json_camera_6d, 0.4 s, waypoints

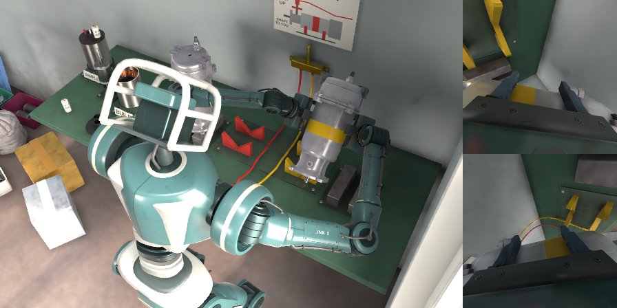R 385 -75 1531, -13 -13 98, -35 93 8, 81. L 296 -116 1579, 79 24 56, 36 -92 -12, 82. Base. Camera 1328, -6 -66 -75
{"right": {"position": [0.385, -0.075, 1.531], "rotation": [0.928, 0.335, 0.165, -0.351, 0.933, 0.081], "gripper": 0.081}, "left": {"position": [0.296, -0.116, 1.579], "rotation": [-0.493, -0.298, 0.817, 0.363, -0.924, -0.118], "gripper": 0.082}, "base": [0.000, 0.000, 0.000]}

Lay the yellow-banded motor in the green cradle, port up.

{"right": {"position": [0.347, -0.073, 1.560], "rotation": [0.872, 0.451, 0.191, -0.439, 0.892, -0.106], "gripper": 0.082}, "left": {"position": [0.280, -0.098, 1.594], "rotation": [-0.540, -0.138, 0.830, 0.423, -0.897, 0.126], "gripper": 0.082}, "base": [0.000, 0.000, 0.000]}
